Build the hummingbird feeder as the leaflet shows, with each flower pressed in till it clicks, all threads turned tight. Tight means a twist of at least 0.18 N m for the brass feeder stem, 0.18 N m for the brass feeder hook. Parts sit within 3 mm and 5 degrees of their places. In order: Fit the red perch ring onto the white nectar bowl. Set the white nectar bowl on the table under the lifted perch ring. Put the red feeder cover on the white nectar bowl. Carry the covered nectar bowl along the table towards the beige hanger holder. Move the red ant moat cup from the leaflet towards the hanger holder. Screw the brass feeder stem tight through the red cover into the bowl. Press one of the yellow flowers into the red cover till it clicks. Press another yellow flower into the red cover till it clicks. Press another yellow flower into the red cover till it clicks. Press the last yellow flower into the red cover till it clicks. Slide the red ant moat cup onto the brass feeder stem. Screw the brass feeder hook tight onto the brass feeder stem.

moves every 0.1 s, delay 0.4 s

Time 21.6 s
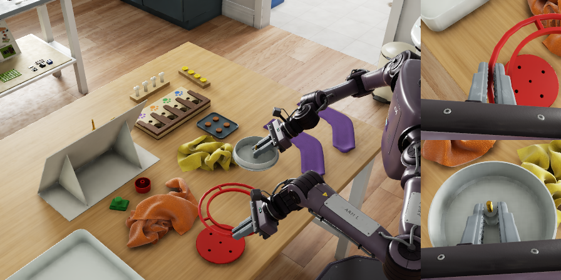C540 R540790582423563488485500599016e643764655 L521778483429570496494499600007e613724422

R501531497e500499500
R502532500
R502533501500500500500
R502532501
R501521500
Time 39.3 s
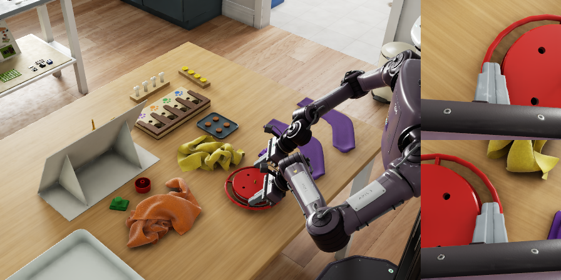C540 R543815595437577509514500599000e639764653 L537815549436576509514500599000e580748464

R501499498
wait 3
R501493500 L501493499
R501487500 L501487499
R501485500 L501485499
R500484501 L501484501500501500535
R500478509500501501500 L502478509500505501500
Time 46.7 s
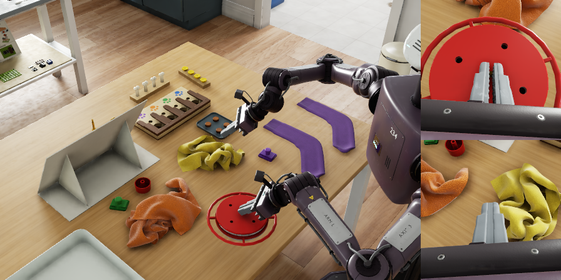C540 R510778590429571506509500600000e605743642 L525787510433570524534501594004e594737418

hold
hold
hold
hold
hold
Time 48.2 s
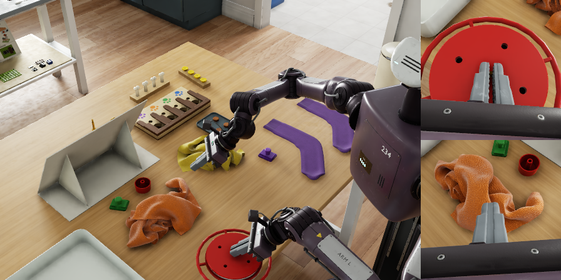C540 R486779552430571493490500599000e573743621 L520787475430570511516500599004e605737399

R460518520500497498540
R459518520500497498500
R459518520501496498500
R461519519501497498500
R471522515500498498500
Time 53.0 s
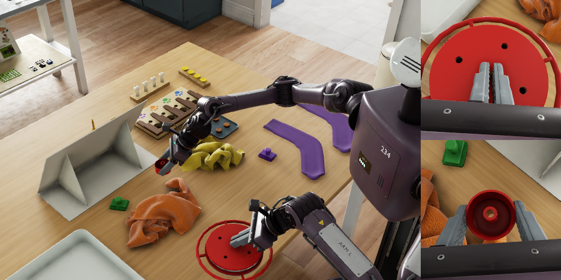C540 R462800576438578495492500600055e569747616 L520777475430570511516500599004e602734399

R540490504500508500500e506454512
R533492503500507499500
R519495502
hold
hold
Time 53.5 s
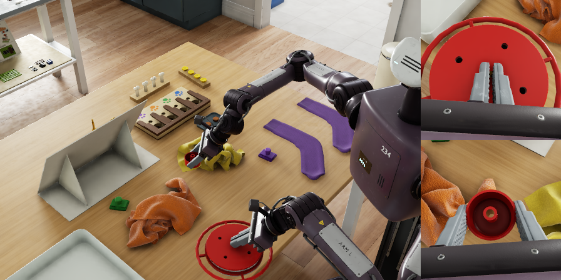C540 R487794578438578506510501599055e581729629 L520777475430570511516500599004e602734399

hold
hold
hold
R504498501
L502498499
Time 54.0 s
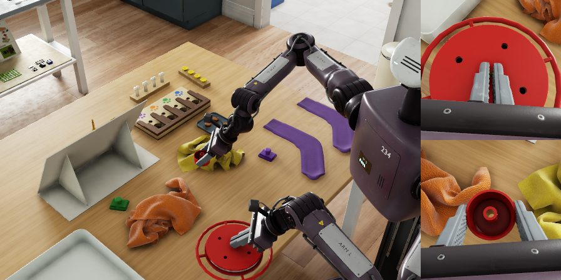C540 R493792579439579509515500599056e580714630 L519777475430570511516500599004e602734399

hold
hold
hold
B497500501
B491499503
B484499506
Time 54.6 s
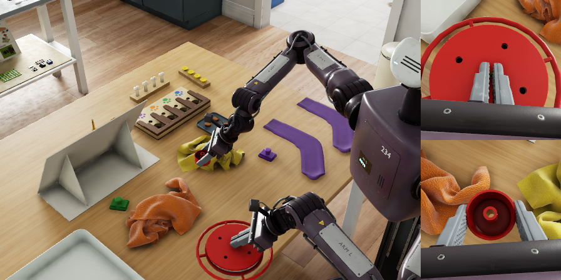C540 R494792579439579509515500599056e579712630 L520777475430570511516500599004e602734399

B476499508
B468498510
B461497513
B455496516
B450496517
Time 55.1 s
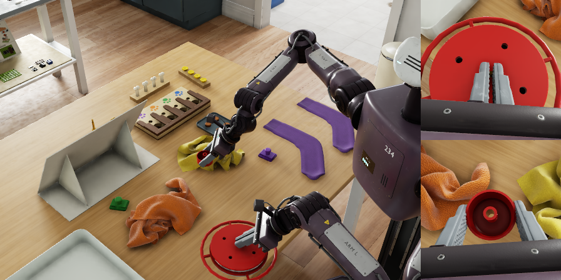C540 R497793578439579508514500599056e582711631 L524777475430570511515500599004e607734400

B445496519
B440495521
B437495522
B434495522
B432494523
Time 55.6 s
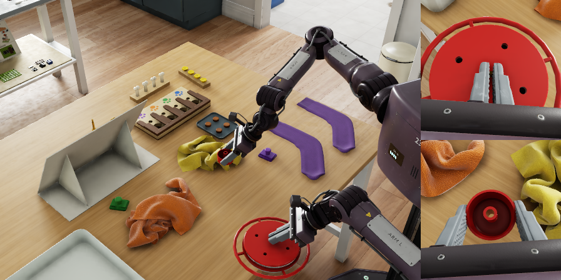C540 R518792581439579504507500600056e600711639 L552777479429570506508500600004e641734410

B430494524
B430494524
B431494524
B432495523
B434495522
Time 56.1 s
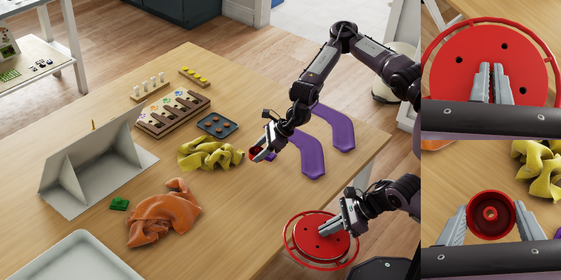C540 R543792585438579499499500600056e618711648 L585777486429570500500500600004e674734422

B438495521
B442495521
B446496519
B451496517
B458497514
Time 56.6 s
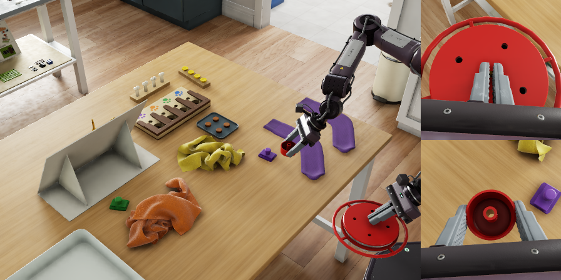C540 R572792592439579494490500600056e640712661 L622777497429570494492500600004e717734442

B464497512
B471498510
B479499507
B487499504
B494499502
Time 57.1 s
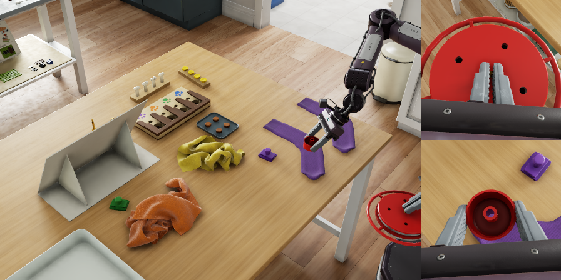C540 R592792599439579490484500599056e656712673 L648777508430570489485500599004e748734459

B495498503
B488494505
B477488509
B467482513
B459477516
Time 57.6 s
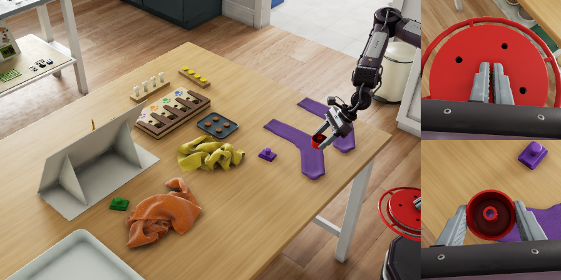C540 R597792601440579489482500598056e662712677 L656777511430570488483500599004e758734466

B453474518
B448471521
B445469522
R501499502 B444468523
B445469522
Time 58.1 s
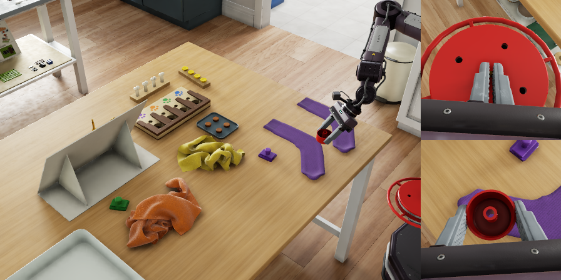C540 R604792610440579486477500597056e664710688 L667777524430570485479500598004e769733481

B447470521
B452473519
B458477517
B466481514
B475486510
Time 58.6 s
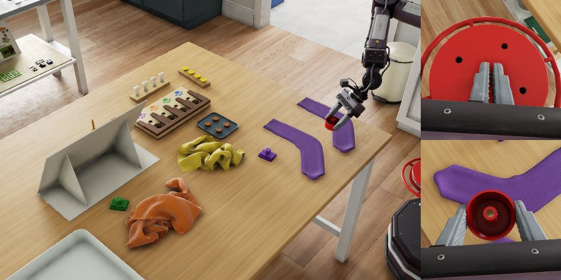C540 R615792630442579481469500595056e669711711 L685777549432570479470500596004e790734514

B485492506
hold
hold
hold
hold
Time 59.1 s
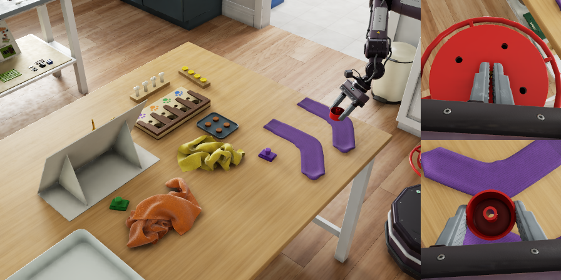C540 R621792643443579477464501593056e670713729 L695777565433570475465500594004e804734538

hold
hold
hold
hold
hold
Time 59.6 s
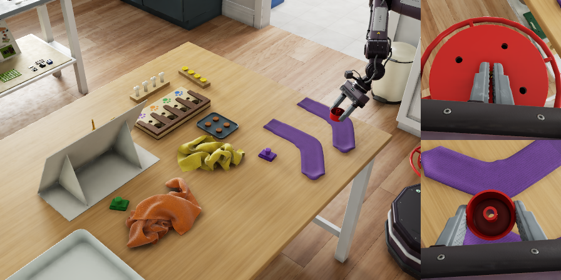C540 R621792642443579478464500593056e670712730 L695777564433570475465500594004e805734540

B499499500
L502498501 B498496502
B495491504
B493486506
B490481507
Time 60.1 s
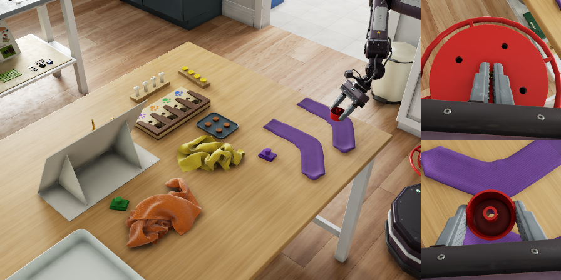C540 R621792642443579478464500593056e670712730 L695777565433570475465500594004e805734540

B488477508
B485473510
B484469512
B482465514
B480461516
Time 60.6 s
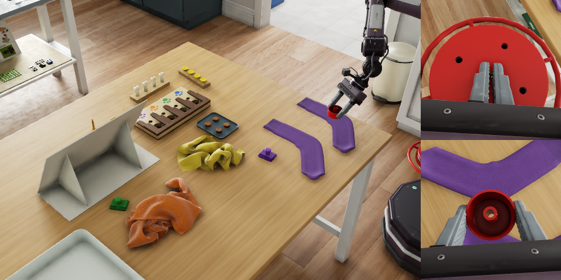C540 R619792646443579477462500593056e667711734 L694777571434570474463500593004e804733546

B477458517
B476454518
B475451519
B473448520
B471446521
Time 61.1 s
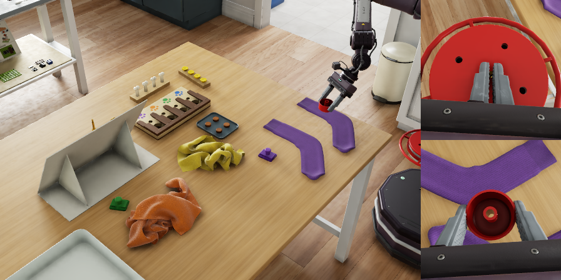C540 R612792657444579474457500590055e656711747 L691777586435570470458500591004e802733566

B471443522
B470441523
B469439524
B468438525
B468437525
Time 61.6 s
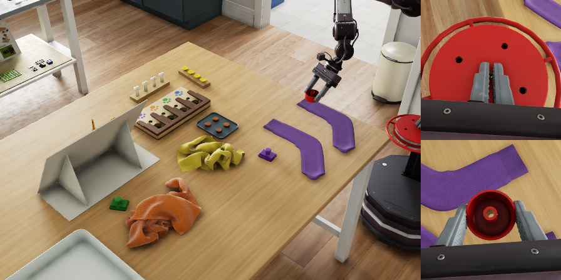C540 R600792674447579469451500587055e638711765 L685777608438570466452500588004e797734597

B467437525
B467436525
B467435525
B467436525
B467437525
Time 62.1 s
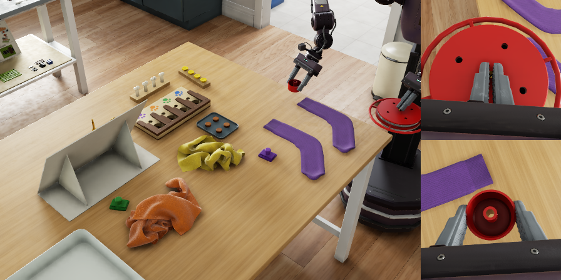C540 R584792692450579464443500582055e614712786 L675777635441570460444500583004e788734633

B468438524
B469439524
B469440524
B470442523
B471444521
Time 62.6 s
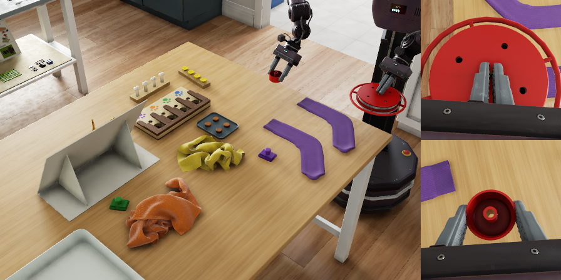C540 R566792709454579460435500576055e586712806 L662777661446570454436500577004e775734670

B473447520
B474450520
B475453519
B477456517
B479460516
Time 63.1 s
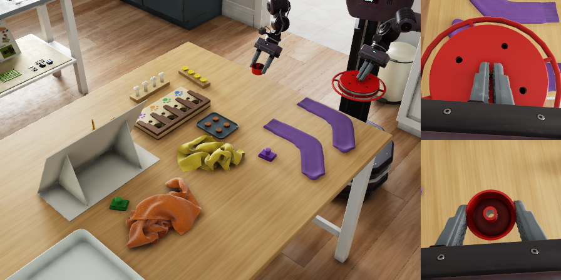C540 R548792723457579456429500570055e560712821 L648777683450570450429500571004e759734703

B481464515
B483467513
B485471511
B487475509
B489480508
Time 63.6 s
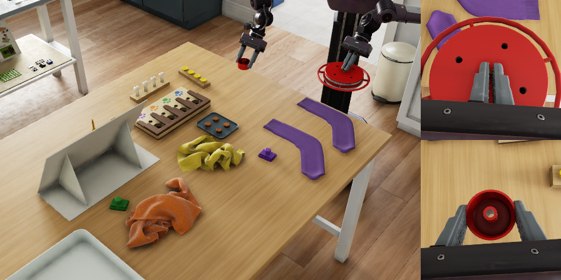C540 R534792732460579453424501565055e538712831 L636777699453570446425500566004e746734727

B491484507
B494489505
B496493502
hold
L501499501
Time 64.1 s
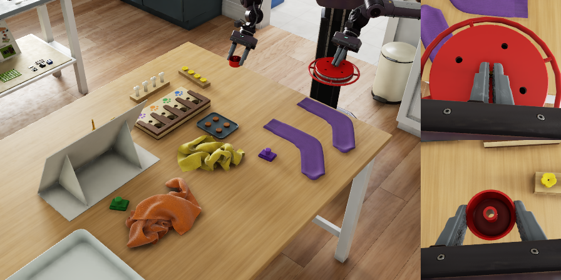C540 R525792737462579451421501562055e524712837 L629777708455570445422500563004e736734741

hold
hold
hold
hold
B499499500
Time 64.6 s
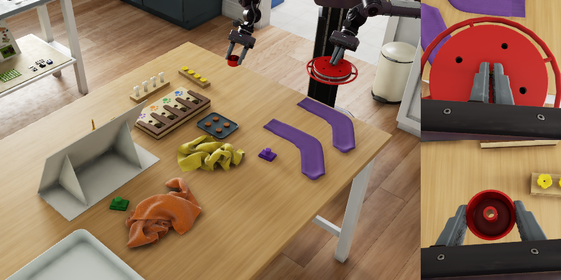C540 R524792738462579451421500561055e521712838 L627777710456570444422500562004e734734745

B497496502
B494491504
B491486506
B489481507
B486477509
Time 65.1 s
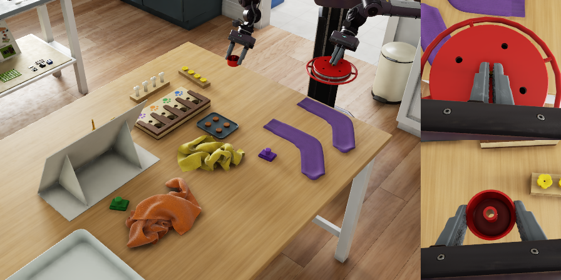C540 R524792738462579451421500561055e521712838 L627777710456570444422500562004e734734744

B483473510
B480469512
B478466514
B476462516
B474458517
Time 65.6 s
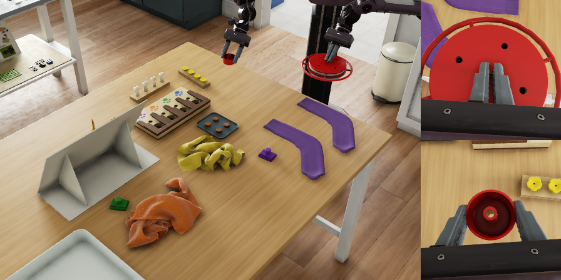C540 R518792742464579450419500559055e514711841 L622777717457570443420500560004e729734753

B472455518
B471452519
B469449520
B467446521
B465444522
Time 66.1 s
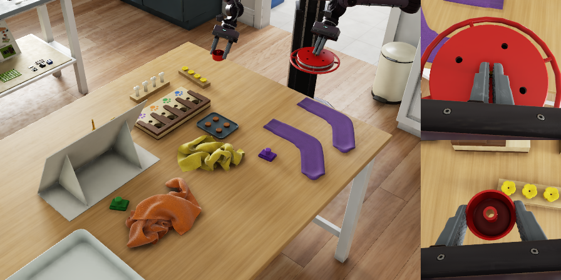C540 R506792750467579448416500554055e496711849 L611777731461570441417500555004e716734773

B465442523
B464441523
B463440524
B462439524
B462438525
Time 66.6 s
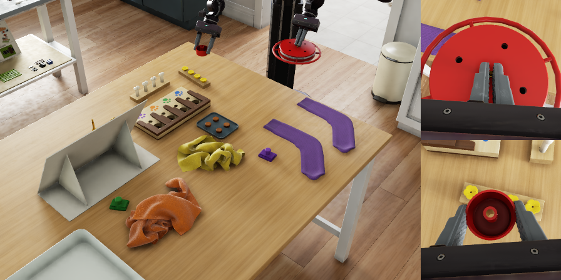C540 R487792761471579446412500547055e470711858 L593777750466570438413500549004e695734799

B462437525
B462437525
B462438524
B462439524
B463440524
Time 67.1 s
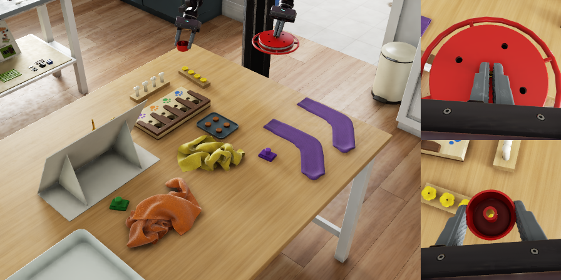C540 R464792771476579443408500539055e439712866 L571777770472570435408500540004e668734828

B464441524
B465443523
B467446521
B468448521
B469450520
